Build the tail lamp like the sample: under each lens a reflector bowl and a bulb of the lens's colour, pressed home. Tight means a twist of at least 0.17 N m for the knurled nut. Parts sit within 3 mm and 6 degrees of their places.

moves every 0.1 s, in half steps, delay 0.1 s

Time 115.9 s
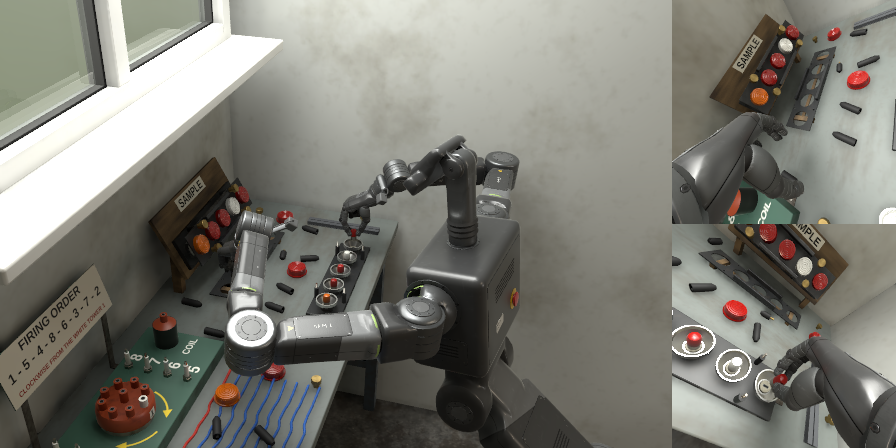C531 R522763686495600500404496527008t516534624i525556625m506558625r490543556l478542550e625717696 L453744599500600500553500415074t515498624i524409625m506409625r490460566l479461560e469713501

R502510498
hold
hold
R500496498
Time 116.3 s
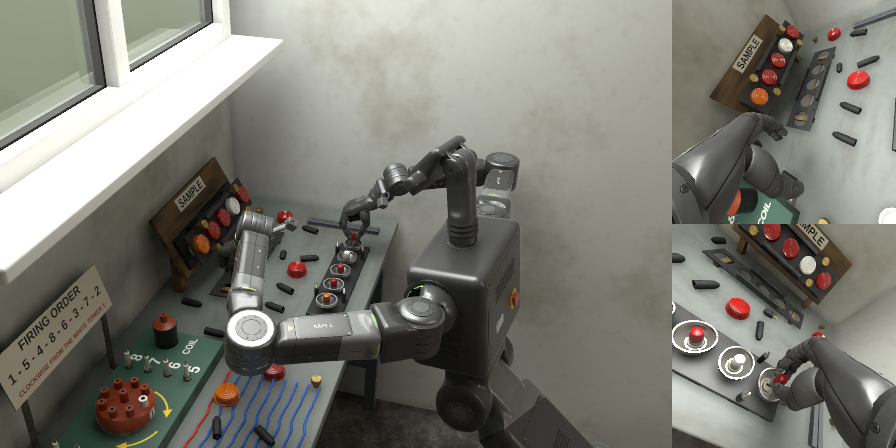C531 R522766686495600500403495526008t516534624i525556625m506558625r490543556l478542550e626718696 L453744599500600500553500415074t515498624i524409625m506409625r490460566l479461560e469713501

hold
R500502498502490500500
R500508496504480502500
R502510496504482502500
R502508498
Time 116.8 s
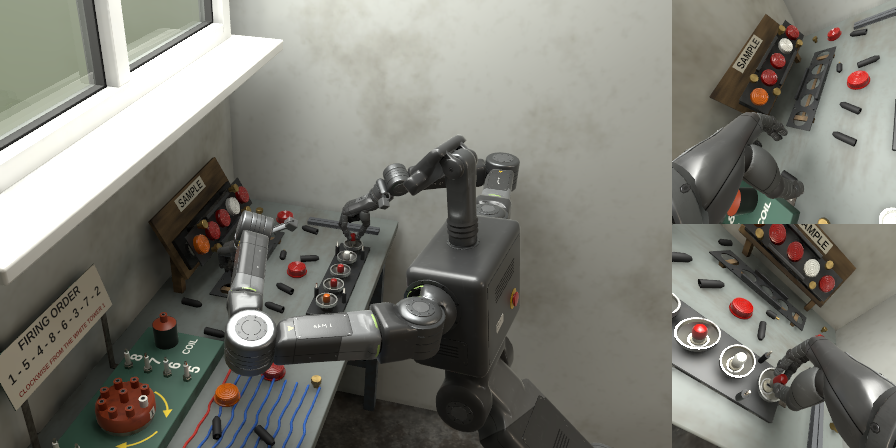C531 R522766686494600501402494519008t516534624i525556625m506558625r490543556l478542550e626718696 L453744599500600500553500415074t515498624i524409625m506409625r490460566l479461560e469713501

R502508498502510500500
R502508496500526500500
R502506496500534500500
R502506498500532500500
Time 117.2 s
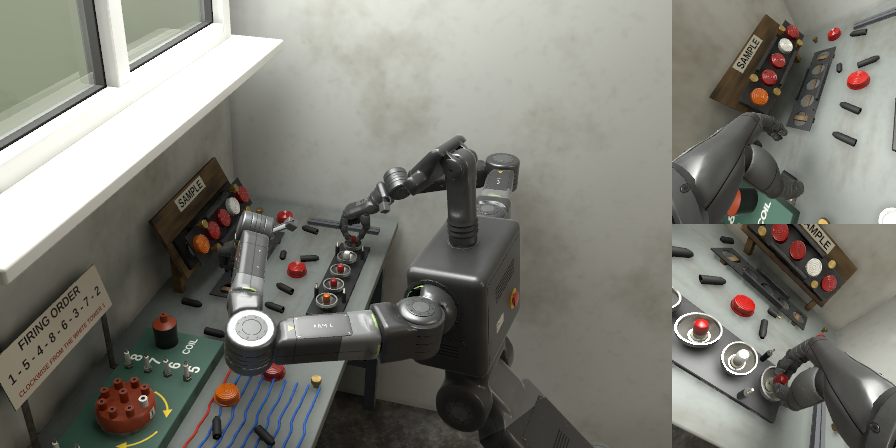C531 R522768686494600502403493524008t515534624i525556625m506558625r490543556l478542550e626718696 L453744599500600500553500415074t515498624i524409625m506409625r490460566l479461560e469713501

R502506498500510500500
R502508498500484498500
R504508498500470498500
R504508498500470498500
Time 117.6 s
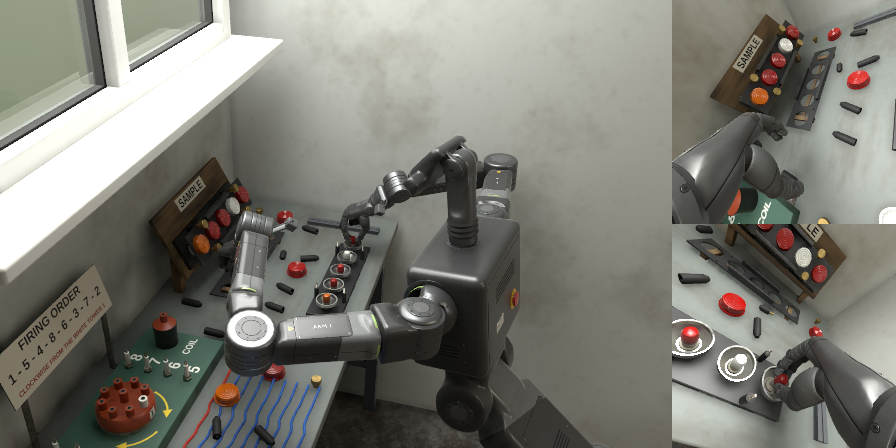C531 R522769686494600503405493531008t514534623i524556625m506559625r490543556l478542550e625718696 L453744599500600500553500415074t515498624i524409625m506409625r490460566l479461560e469713501

R504506500500490500500
R502506500500510500500
R502506498500514500500
hold
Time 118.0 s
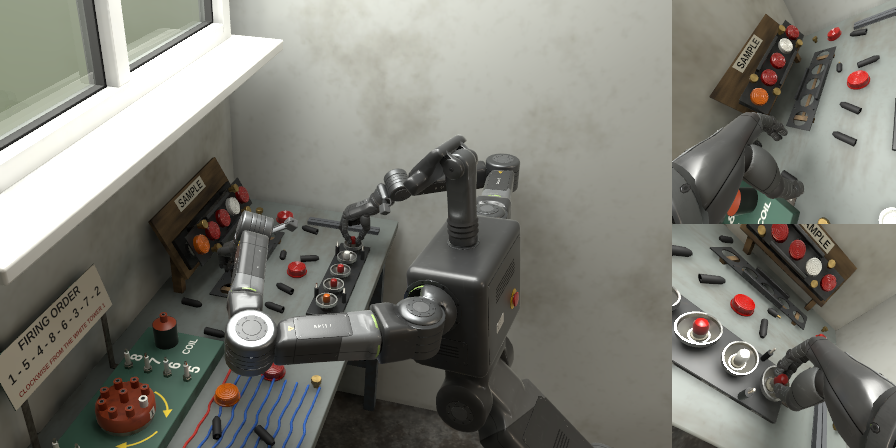C531 R522769686493600503403493523008t514534623i525556625m506559625r490543556l478542550e626718696 L453744599500600500553500415074t515498624i524409625m506409625r490460566l479461560e469713501

hold
Rt503521492i497490496m500487494
hold
Rt504526489i496488495m499485493
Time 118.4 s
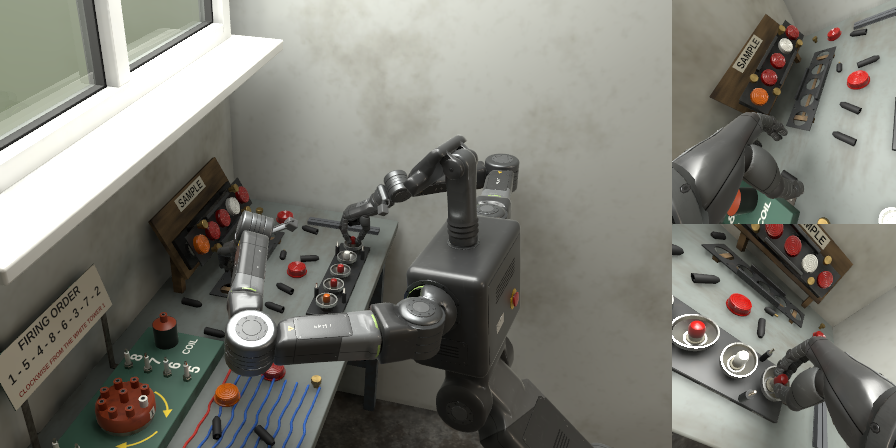C531 R522769686493600503404492526008t514534623i524556625m506559625r490543556l478542550e626718696 L453744599500600500553500415074t515498624i524409625m506409625r490460566l479461560e469713501

R504508498i496487495
R504512498t504527488i497487494
R504516498m499484492
R506520498i497486494
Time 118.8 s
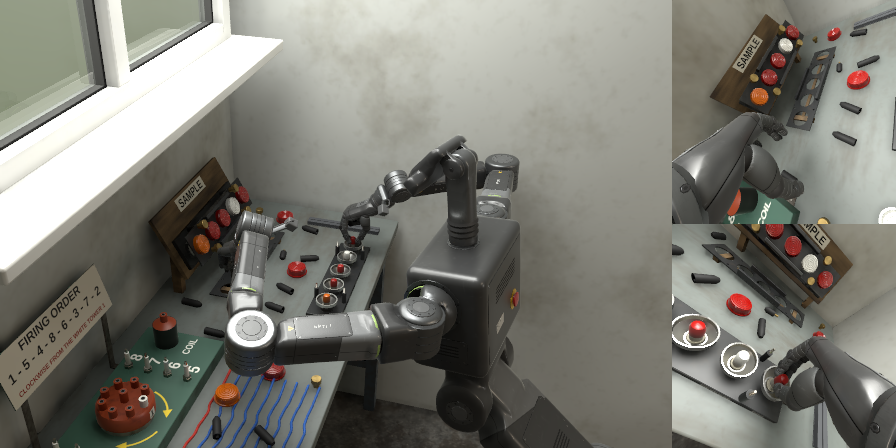C531 R522769686493600503404492526008t515534623i524556625m506559625r490543556l478542550e626718696 L453744599500600500553500415074t515498624i524409625m506409625r490460566l479461560e469713501

R506524498
R506524500
Rt504526489i497487495m502486494
hold
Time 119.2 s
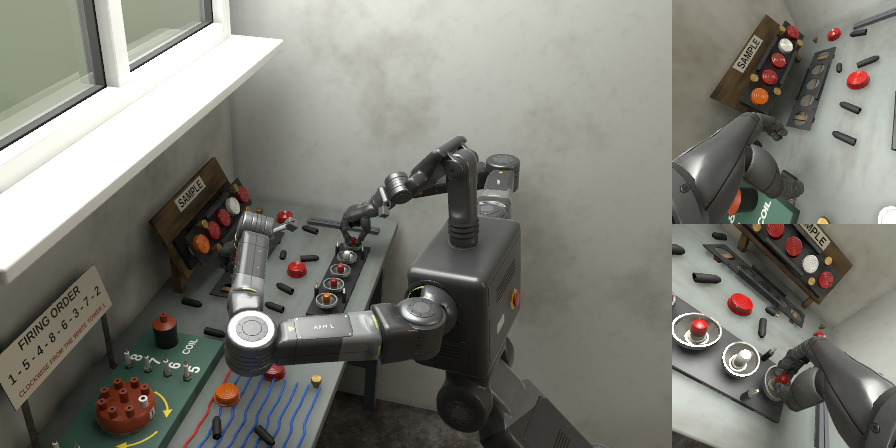C531 R522770685492600503404491526007t514535623i524556625m503558624r490543556l478542550e627719695 L453744598500600500553500415074t515498624i524409625m506409625r490460566l479461560e469713501

R504520502
hold
hold
R504512500
R502506500
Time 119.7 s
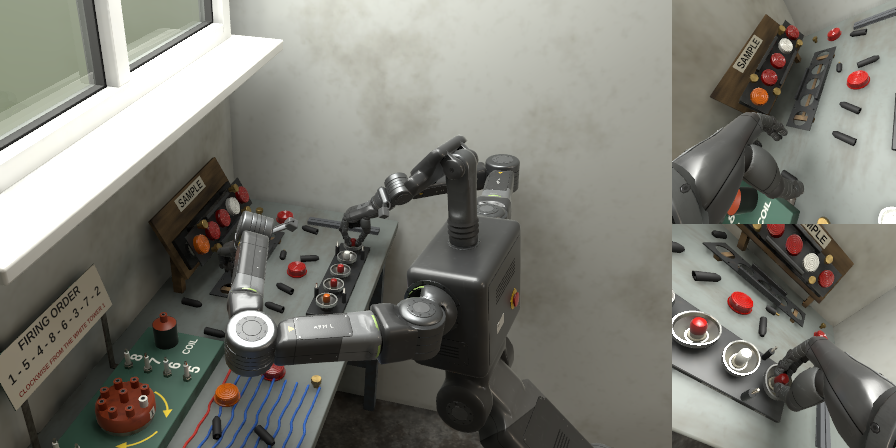C531 R522771685492600503404492526008t515535623i524556625m506559625r490543556l478542550e627719695 L453744599500600500553500415074t515498624i524409625m506409625r490460566l479461560e469713501

R502502500m499484492e496494502
R502500500e496490502
R500496500e496496500
R500492500e496496502
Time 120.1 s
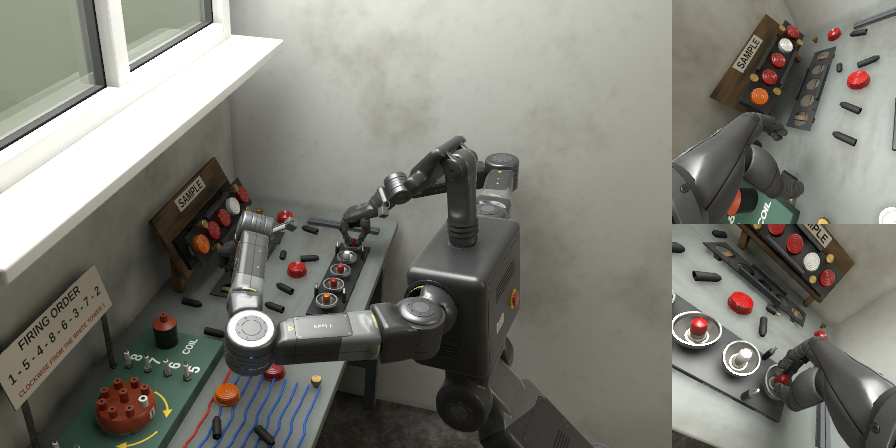C531 R522771685493600503404493526008t514535623i524556625m504559625r490543556l478542550e626718696 L453744599500600500553500415074t515498624i524409625m506409625r490460566l479461560e469713501

Re498498500
hold
hold
hold
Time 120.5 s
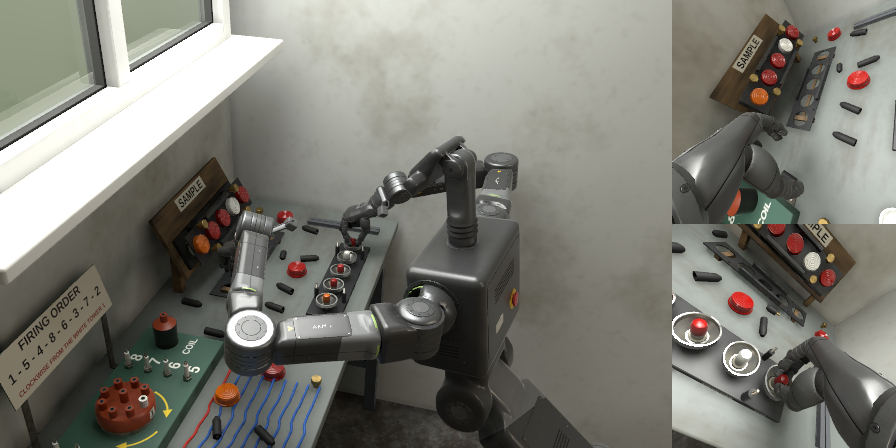C531 R522770685494600503404493526008t514534623i523556625m503558625r490543556l478542550e626718696 L453744599500600500553500415074t515498624i524409625m506409625r490460566l479461560e468713501

Rt503521492i498490496m501489495
R500496500t501507498i499497499m501496499
Rt500499500i500501500m500501500
R502492500t500499500i500501500
R502482500t500499500i500502500m499502500
R498472502t500499500i500502500m500502500
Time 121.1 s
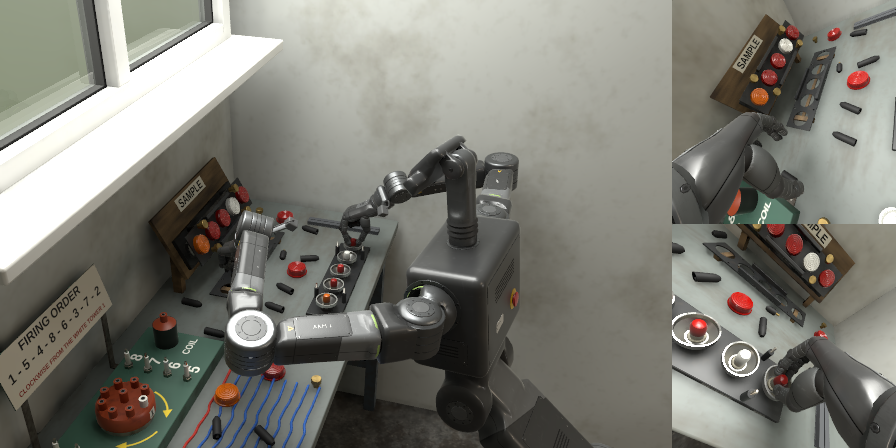C531 R522770685493600503404493526013t514532624i524558626m503560625r490543556l478542550e626717696 L453744599500600500553500415074t515498624i524409625m506409625r490460566l479461560e468713501

R486462512500504498500t500495500i500506500m500506500r500499501l500499501
R469458525498510498500t501489500i500513500m501511500r500499502l501497503
R445470546498516498500t501485501i500517500m502516500r500498506l500499504
R424484564498522498500t501483501i500518500m502518500r500499504l500499503
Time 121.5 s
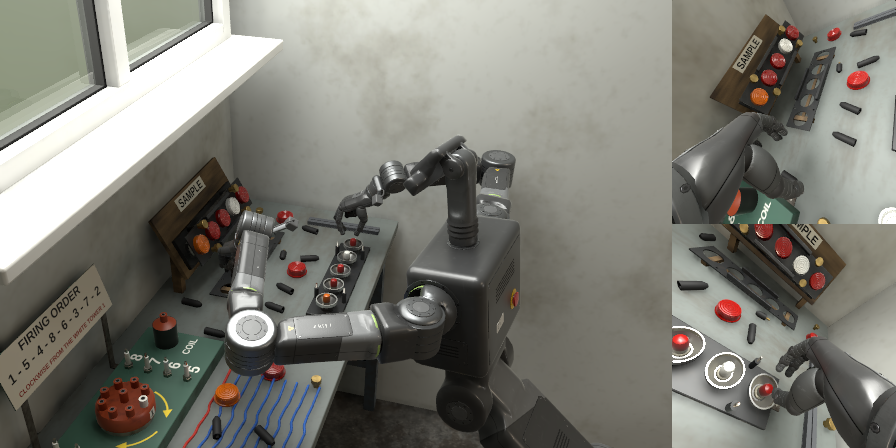C531 R518763690494600502405494530029t514524624i524568625m504569625r490542557l479540552e623716697 L453744599500600500553500415074t515498624i524409625m506409625r490460566l479461560e468713501

R416496572498524498500t500482500i500518500m502518500r500499507l500500505
R414496575498524498500t500487500i500513500m501512500r500499505
R416498576498524498500r500499503l501500504
R414498575500526498500i500503500r500500502
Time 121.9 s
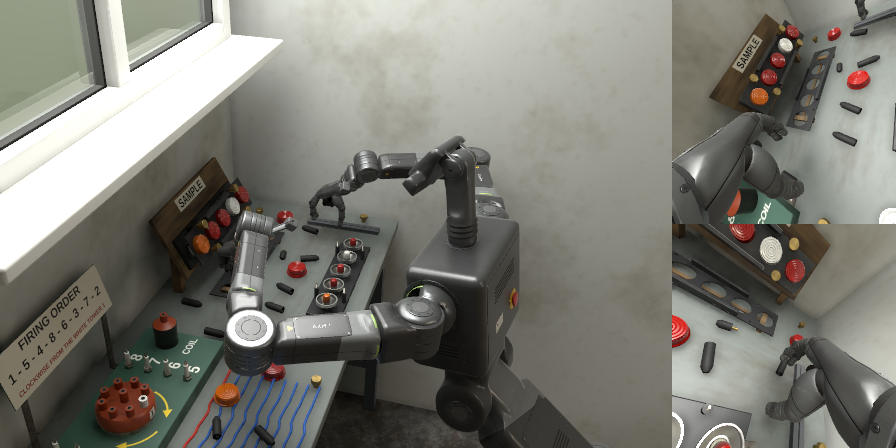C531 R501762705497600501411497545069t515504624i524589626m506589625r490540565l478539558e606716700 L453744599500600500553500415074t515498624i524409625m506409625r490460566l479461560e468713501

R416500576500526498500r500500501
R416498576500524498500e394492485
R414498577500524498500
R416500574502524500500
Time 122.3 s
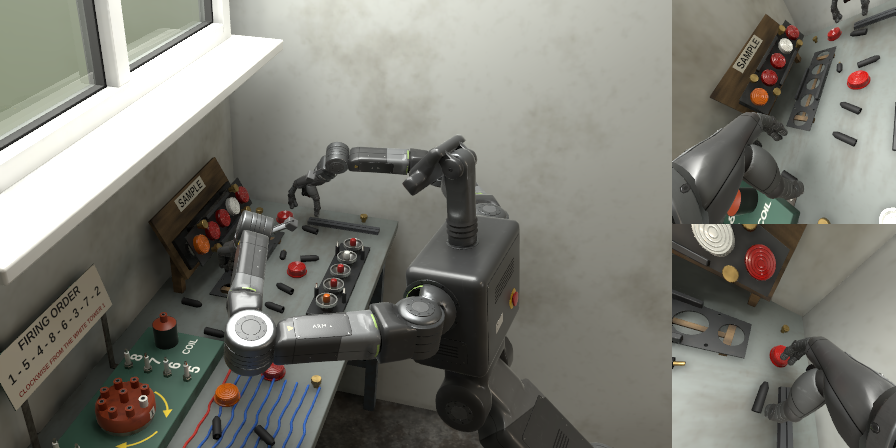C531 R483762720499600499420500560072t515503625i524591626m506590625r490540566l479539559e585715698 L453744599500600500553500415074t515498624i524409625m506409625r490460566l479461560e469712501

R428514564502522500500
R445522548502518500500
R469528529
R492528510502504500500
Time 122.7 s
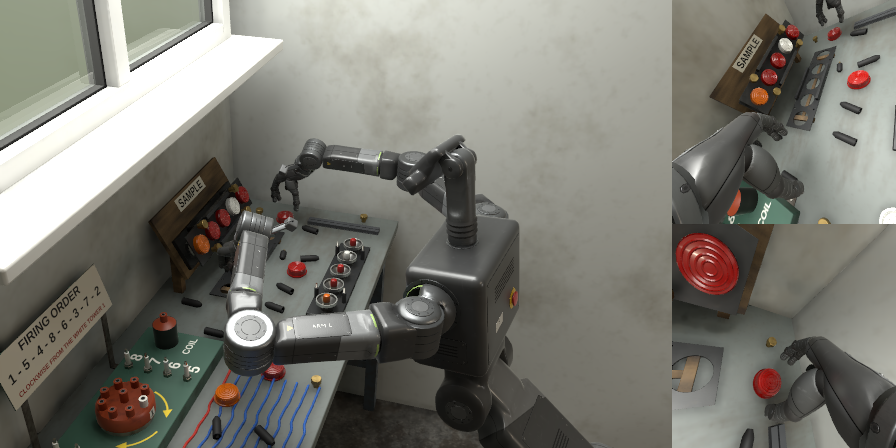C531 R469765732500600499429501570072t515503625i524591626m506590625r490540566l479539559e564716691 L453744599500600500553500415074t515498624i524409625m506409625r490460566l479461560e469712501

R504518502
hold
hold
hold
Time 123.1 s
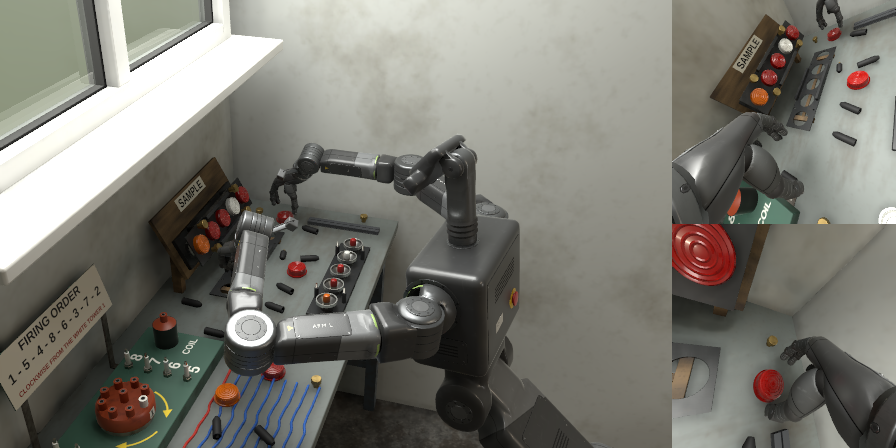C531 R469768733500600500430500571072t515503625i524591626m506590625r490540566l479539559e562718690 L453744599500600500553500415074t515498624i524409625m506409625r490460566l479461560e469712501

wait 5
R502510498t500504500i500496500m500495500
R502524498
R504534498t500504500i500496500m500495500
R502534498t500504500i500496500m500495500
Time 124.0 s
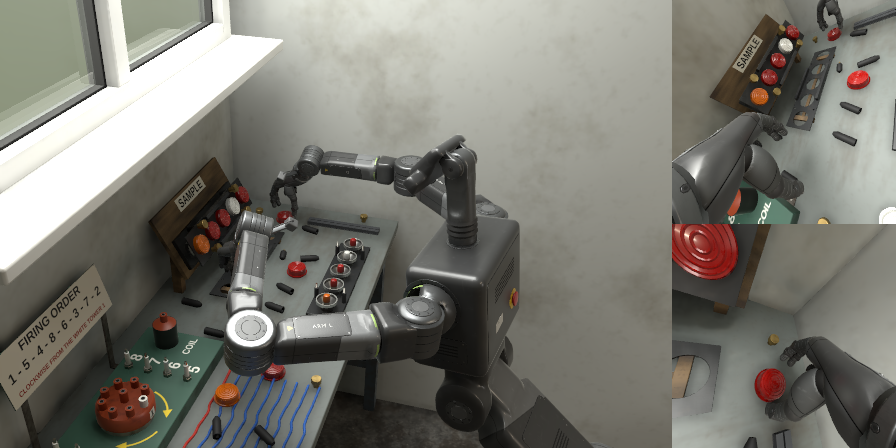C531 R469771733500600500430500571066t515506625i524588626m506586625r490540566l479539559e562719690 L453744599500600500553500415074t515498624i524409625m506409625r490460566l479461560e469712501

R502524498t500504500i500496500m500495500
R502514498t500504500i500496500m500495500
Rt500504500i500496500m501495500
Rt500504500i500495500m501495500
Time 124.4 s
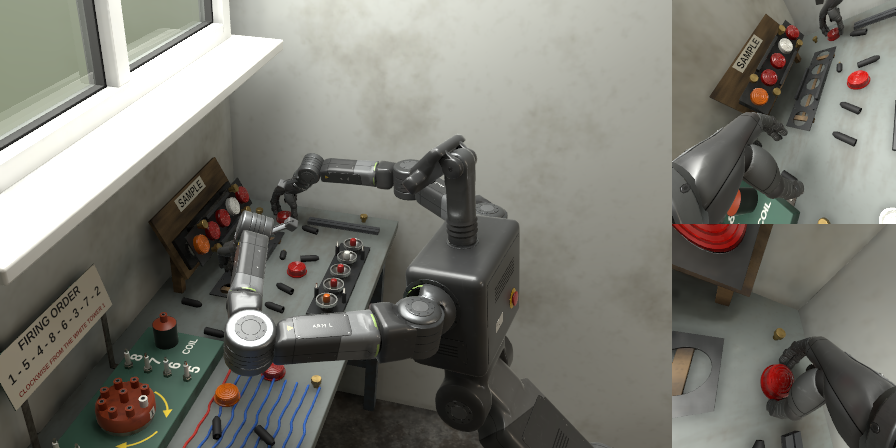C531 R469777733500600500430500571056t515510625i524583626m506581625r490540566l479539559e562721689 L453744599500600500553500415074t515498624i524409625m506409625r490460566l479461560e469712501

Rt500504500i500495500m500495500
Rt500504500i500495500m500495500
Rt500499500i500494500m500499500
Ri500494500
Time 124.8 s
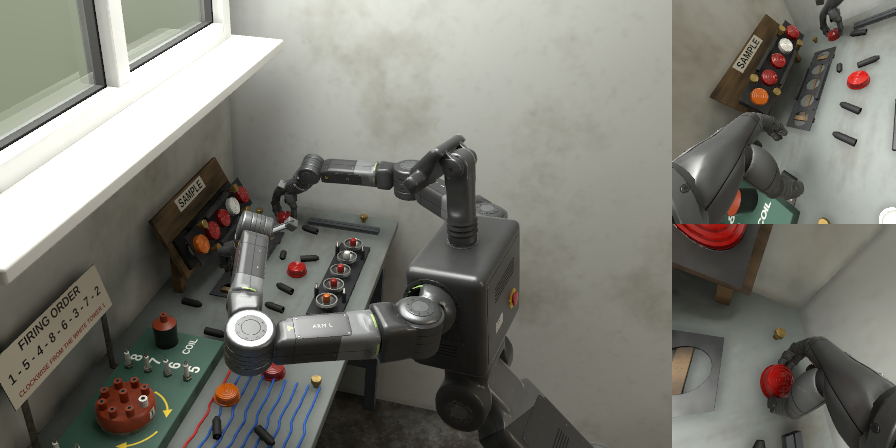C531 R469777733500600500430500571048t515513625i524577626m506576626r490540566l479539559e562722689 L453744599500600500553500415074t515498624i524409625m506409625r490460566l479461560e469712501

Rt500503499i500499499m500498499
Rt501511499i499498499m500495499r500500498l500500499
Rt501517498i499495499m500493498r500500497l500500497
Rt501516498i499493499m500493498r500500497
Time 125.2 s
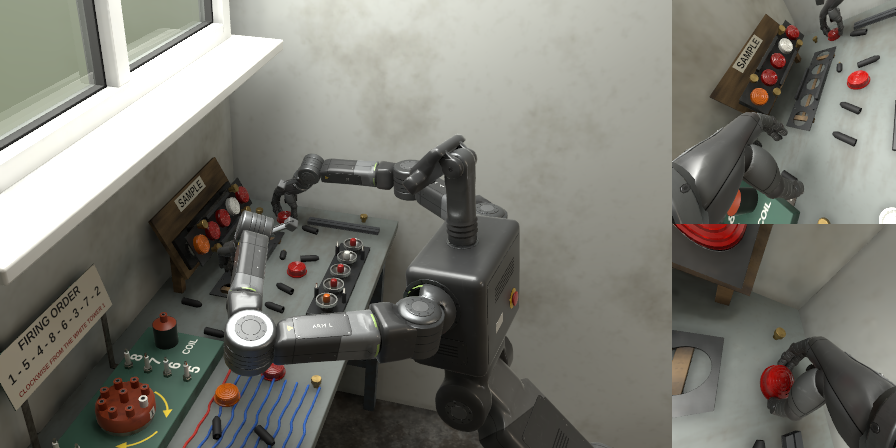C531 R469777733500600500430500571047t515513624i524575625m507575625r490540566l479539559e562722689 L453744599500600500553500415074t515498624i524409625m506409625r490460566l479461560e469712501

Ri499492499m499491498r500500497l501500497
R502490498r500500497
R502480498r500500497l501501498
R506460492500496500500r500500497l500500498
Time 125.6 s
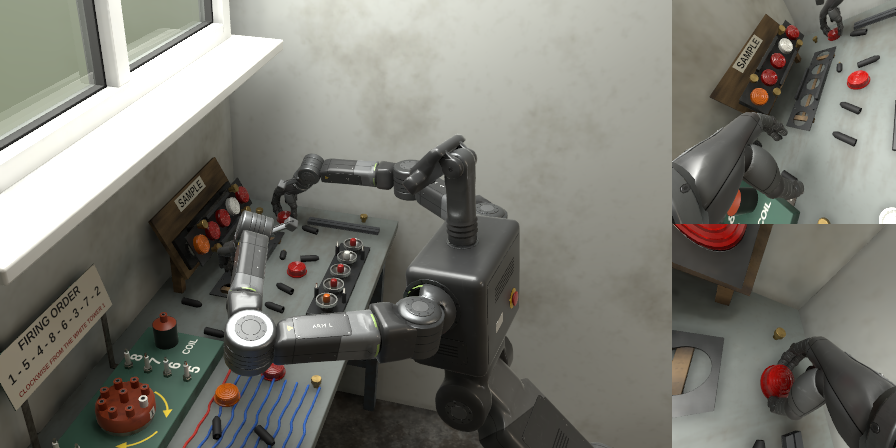C531 R469777733500600500430500571045t515514624i524574625m506574625r490540562l479539556e562721689 L453744599500600500553500415074t515498624i524409625m506409625r490460566l479461560e469712501

R517440482500492500500
R537432467500488500500r500501497l500500498
R560440448500484500500
R578458432500484500500
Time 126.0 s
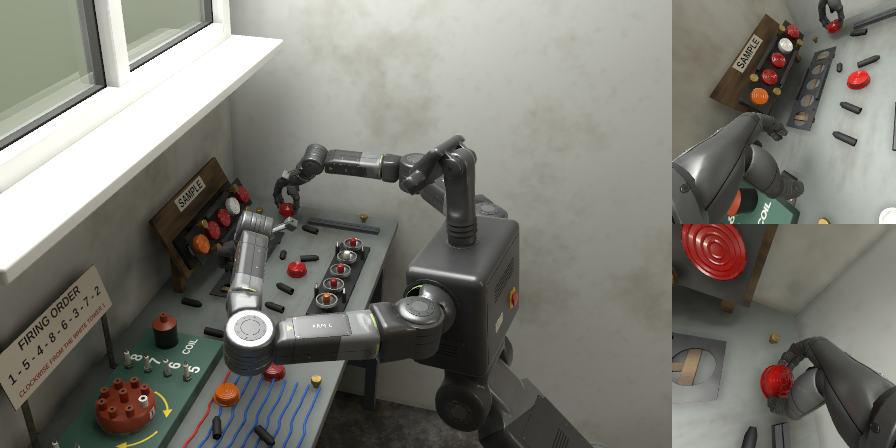C531 R473767730500600500426500568045t515514624i523574625m506574625r491540558l479540553e568717693 L453744599500600500553500415074t515498624i524409625m506409625r490460566l479461560e469712501

R584476424500484500500t500516498r499501499l500501499
R586490423500484500500
R584498422498482498500
R586500421498482498500r500501499l500501499
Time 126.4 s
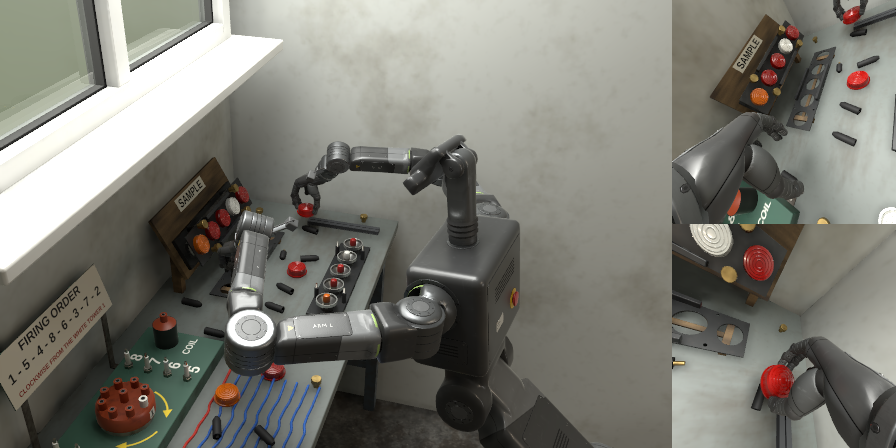C531 R489761716499600501419499559045t515514624i523574625m506574625r490541557l478541552e588715699 L453744599500600500553500415074t515498624i524409625m506409625r490460566l479461560e469712501

R586500421498484498500
R588500421498484498500
R586498421498482500500
R582498424498482500500
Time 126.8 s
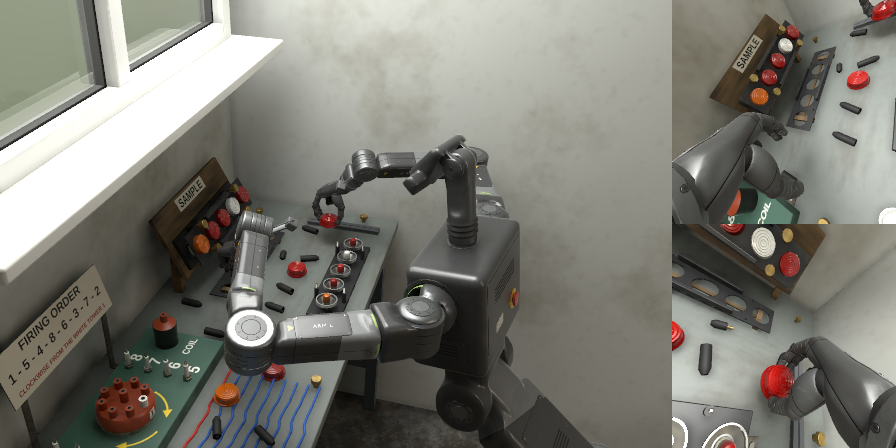C531 R506761700500600501413499549045t515514624i523574625m506574625r490542556l478542551e606715699 L453744599500600500553500415074t515498624i524409625m506409625r490460566l479461560e469712501

R576500430500486498500
R556504450500490498500
R529512473
R508516490
